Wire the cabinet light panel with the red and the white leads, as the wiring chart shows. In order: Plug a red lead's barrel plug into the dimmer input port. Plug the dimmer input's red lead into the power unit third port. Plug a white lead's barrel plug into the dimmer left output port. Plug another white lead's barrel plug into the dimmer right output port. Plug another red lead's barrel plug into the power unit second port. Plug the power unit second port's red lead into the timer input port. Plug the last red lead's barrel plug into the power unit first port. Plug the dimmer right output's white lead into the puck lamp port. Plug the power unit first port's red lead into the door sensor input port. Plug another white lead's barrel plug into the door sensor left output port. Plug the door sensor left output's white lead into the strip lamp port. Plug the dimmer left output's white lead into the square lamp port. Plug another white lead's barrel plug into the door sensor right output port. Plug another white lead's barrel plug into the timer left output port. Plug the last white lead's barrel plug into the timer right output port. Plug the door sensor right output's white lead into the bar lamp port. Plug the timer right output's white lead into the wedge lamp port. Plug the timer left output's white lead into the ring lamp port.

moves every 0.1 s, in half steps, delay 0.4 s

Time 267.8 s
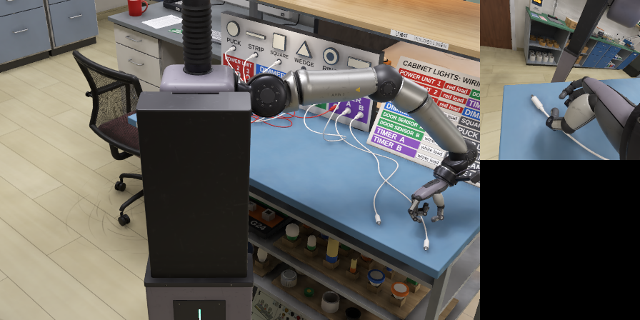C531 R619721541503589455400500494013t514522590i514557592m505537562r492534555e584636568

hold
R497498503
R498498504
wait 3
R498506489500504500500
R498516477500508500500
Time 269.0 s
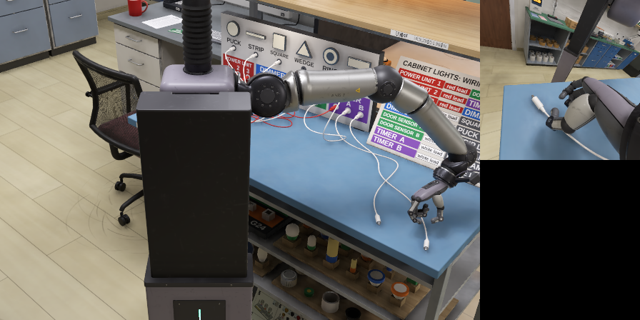C531 R619722540502589455400500495013t514522590i514557592m505537562r492534555e584637568

hold
R497504494501492499500t500498501i500502500
R498510486503484500500
R497518479503476500500t500498500
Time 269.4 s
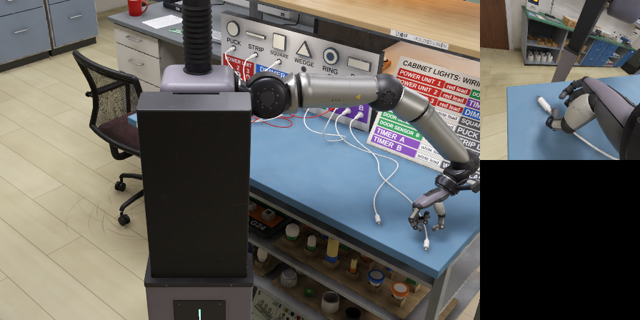C531 R619724537501589454400500498013t514522590i514557592m505537562r492534555e585641565

R497524476503472500500
R497528479501478499500
R498530483
R498526489500494500500
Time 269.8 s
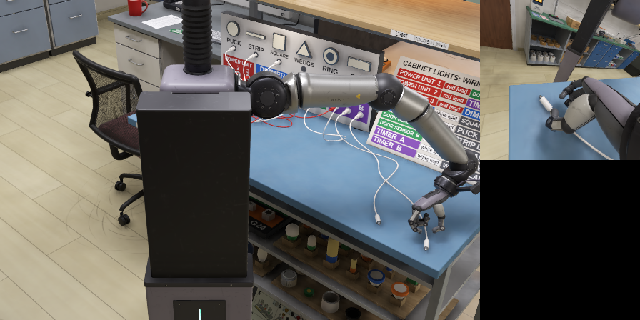C531 R619726536503589454400500493015t514520591i514559592m505537562r492534555e584640565

R497520494t500504500i500496500
Rt501505500i501495500
hold
Ri501495500
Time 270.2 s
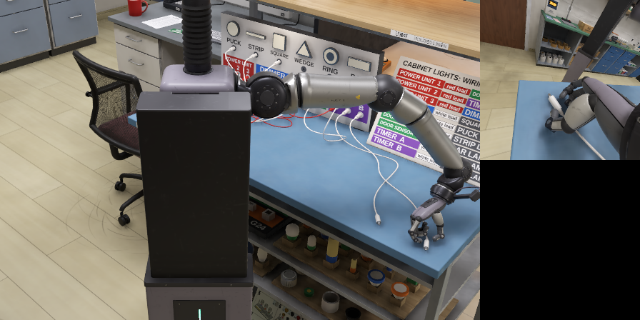C531 R619730532508589456402500482016t514520590i514559592m505537562r492534555e585641565

Ri500495500
Rt500501500i500495500
Rt500502500i500495500
Rt500503500i501495500
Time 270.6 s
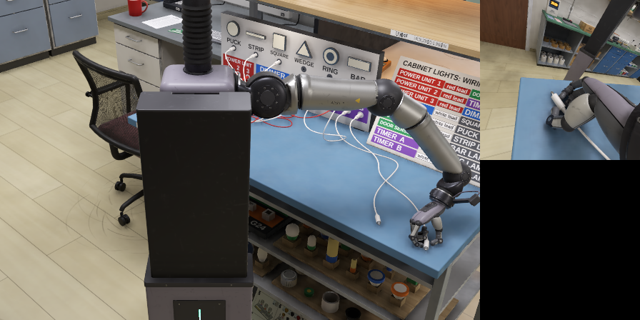C531 R619732532508589456402500481010t515524590i515555592m505537562r492534555e585644564

Rt500499500i500499499
Rt500506497i501493496m501500499r500500499
Rt501513493i502488491m501500497r500500497
Rt502518490i503484489
